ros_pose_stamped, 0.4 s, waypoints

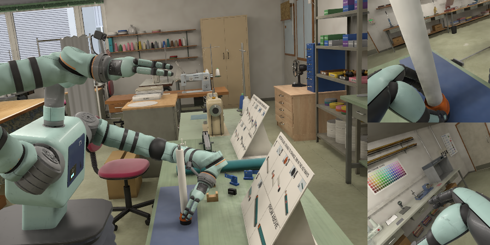R 442 -327 540, 90 38 -21, 39 -92 2, 81, tips 13 -10 103, 18 89 104, 3 90 105. L 459 -21 39, -53 -4 -84, 7 99 -8, 38, tips 13 -14 105, 18 -65 106, 3 -64 106. Base. Camera 505 -1191 599, -2 98 -21, 100 1 -8
right_pose: {position: {x: 0.4418, y: -0.3270, z: 0.5398}, orientation: {x: -0.762, y: -0.164, z: -0.616, w: 0.117}}
right_gripper: {position: 0.0806}
right_thumb: {thumb_x: 0.0126, thumb_y: -0.0103, thumb_z: 0.1033}
right_index: {index_x: 0.0178, index_y: 0.0890, index_z: 0.1043}
right_middle: {middle_x: 0.0034, middle_y: 0.0897, middle_z: 0.1053}
left_pose: {position: {x: 0.4587, y: -0.0210, z: 0.0386}, orientation: {x: -0.043, y: -0.959, z: 0.032, w: 0.277}}
left_gripper: {position: 0.0383}
left_thumb: {thumb_x: 0.0131, thumb_y: -0.0137, thumb_z: 0.1046}
left_index: {index_x: 0.0177, index_y: -0.0655, index_z: 0.1058}
left_middle: {middle_x: 0.0033, middle_y: -0.0638, middle_z: 0.1056}
base: {forward: 0.0000, left: 0.0000, turn_left: 0.000}

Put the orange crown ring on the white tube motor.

right_pose: {position: {x: 0.4415, y: -0.3263, z: 0.5401}, orientation: {x: -0.762, y: -0.165, z: -0.616, w: 0.116}}
left_pose: {position: {x: 0.4583, y: -0.0196, z: 0.0394}, orientation: {x: 0.096, y: -0.955, z: 0.074, w: 0.270}}
left_gripper: {position: 0.0146}
left_thumb: {thumb_x: 0.0131, thumb_y: -0.0188, thumb_z: 0.1046}
left_index: {index_x: 0.0177, index_y: -0.0550, index_z: 0.1058}
left_middle: {middle_x: 0.0033, middle_y: -0.0542, middle_z: 0.1057}
base: {forward: 0.0001, left: -0.0002, turn_left: 0.000}
